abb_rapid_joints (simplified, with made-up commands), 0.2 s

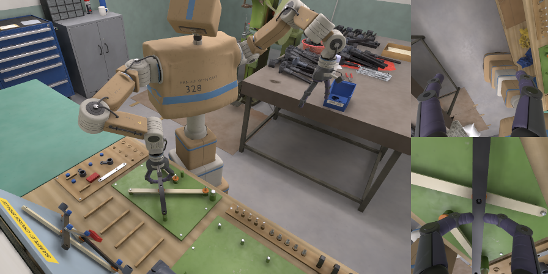R joints 85 53 -113 127 -69 -20 -92, 260 -314 47, 0 1 -100, -28 -96 -1, 14, tips 0 -17 130, 0 13 131. L joints 143 14 -146 71 -75 58 -141, 446 308 390, 0 0 -100, 0 -100 0, 126, tips 0 75 146, 0 -74 147. Torso joints 551. Base. Camera 1014 -544 900, -68 41 -61, 50 87 3
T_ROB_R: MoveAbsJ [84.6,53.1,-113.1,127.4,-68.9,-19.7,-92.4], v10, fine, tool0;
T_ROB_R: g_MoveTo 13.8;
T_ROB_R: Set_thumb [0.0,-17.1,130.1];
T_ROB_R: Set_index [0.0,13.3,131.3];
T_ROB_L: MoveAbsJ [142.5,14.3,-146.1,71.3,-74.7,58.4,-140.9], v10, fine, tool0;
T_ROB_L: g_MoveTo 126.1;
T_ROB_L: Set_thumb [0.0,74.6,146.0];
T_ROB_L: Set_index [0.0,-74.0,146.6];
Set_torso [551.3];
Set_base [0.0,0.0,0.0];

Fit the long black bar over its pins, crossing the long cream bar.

T_ROB_R: MoveAbsJ [84.2,53.0,-113.1,126.9,-68.5,-20.0,-92.8], v20, fine, tool0;
T_ROB_R: g_MoveTo 0.0;
T_ROB_R: Set_thumb [0.0,6.7,112.3];
T_ROB_R: Set_index [0.0,-20.4,100.4];
